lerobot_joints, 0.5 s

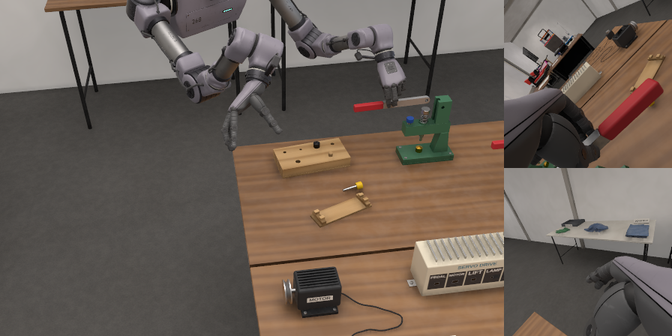R joints 60 0 81 136 103 -82, 722 -307 497, 69 -13 -71, -27 -96 -9, 96, tips 15 -12 123, 26 105 124, 5 106 125, -16 106 122, -40 102 103. L joints 16 26 106 37 -78 -25, 561 367 244, 16 11 -98, -86 51 -8, 6, tips 15 -35 124, 21 -56 125, 5 -56 125, -12 -43 56, -28 -40 51. Torso joints 570. Base. Camera 1676 -989 1330, -64 45 -62, 60 80 -4
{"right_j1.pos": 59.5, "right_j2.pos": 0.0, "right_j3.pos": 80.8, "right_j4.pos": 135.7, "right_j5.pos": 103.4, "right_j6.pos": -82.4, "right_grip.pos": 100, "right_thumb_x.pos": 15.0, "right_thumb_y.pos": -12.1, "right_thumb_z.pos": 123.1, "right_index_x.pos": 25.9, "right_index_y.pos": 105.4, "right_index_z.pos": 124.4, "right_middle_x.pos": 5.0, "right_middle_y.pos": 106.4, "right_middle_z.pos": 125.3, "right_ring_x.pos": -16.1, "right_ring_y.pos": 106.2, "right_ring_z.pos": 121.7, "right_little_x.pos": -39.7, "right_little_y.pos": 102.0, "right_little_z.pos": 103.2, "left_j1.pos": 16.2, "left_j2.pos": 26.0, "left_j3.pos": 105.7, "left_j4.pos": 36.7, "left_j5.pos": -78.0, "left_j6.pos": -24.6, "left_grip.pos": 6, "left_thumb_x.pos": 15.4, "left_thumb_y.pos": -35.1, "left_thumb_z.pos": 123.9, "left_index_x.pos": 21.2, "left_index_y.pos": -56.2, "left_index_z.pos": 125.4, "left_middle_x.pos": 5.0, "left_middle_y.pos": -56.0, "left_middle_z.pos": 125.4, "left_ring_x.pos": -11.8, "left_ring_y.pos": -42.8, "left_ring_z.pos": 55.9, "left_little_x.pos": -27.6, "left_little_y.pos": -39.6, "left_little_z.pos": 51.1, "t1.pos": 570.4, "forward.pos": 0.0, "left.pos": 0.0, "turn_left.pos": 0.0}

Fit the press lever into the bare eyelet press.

{"right_j1.pos": 59.6, "right_j2.pos": 0.0, "right_j3.pos": 80.7, "right_j4.pos": 135.6, "right_j5.pos": 103.4, "right_j6.pos": -82.3, "right_grip.pos": 100, "right_thumb_x.pos": 15.0, "right_thumb_y.pos": -12.0, "right_thumb_z.pos": 123.1, "right_index_x.pos": 25.9, "right_index_y.pos": 105.4, "right_index_z.pos": 124.4, "right_middle_x.pos": 5.0, "right_middle_y.pos": 106.3, "right_middle_z.pos": 125.3, "right_ring_x.pos": -16.1, "right_ring_y.pos": 106.2, "right_ring_z.pos": 121.8, "right_little_x.pos": -39.7, "right_little_y.pos": 102.0, "right_little_z.pos": 103.2, "left_j1.pos": 16.5, "left_j2.pos": 26.9, "left_j3.pos": 102.5, "left_j4.pos": 38.1, "left_j5.pos": -75.6, "left_j6.pos": -26.4, "left_grip.pos": 0, "left_thumb_x.pos": 19.0, "left_thumb_y.pos": -61.9, "left_thumb_z.pos": 112.0, "left_index_x.pos": 20.3, "left_index_y.pos": -40.9, "left_index_z.pos": 118.8, "left_middle_x.pos": 5.0, "left_middle_y.pos": -43.2, "left_middle_z.pos": 118.4, "left_ring_x.pos": -11.6, "left_ring_y.pos": -42.9, "left_ring_z.pos": 55.9, "left_little_x.pos": -27.3, "left_little_y.pos": -39.3, "left_little_z.pos": 51.9, "t1.pos": 570.5, "forward.pos": 0.0, "left.pos": -0.2, "turn_left.pos": 0.0}
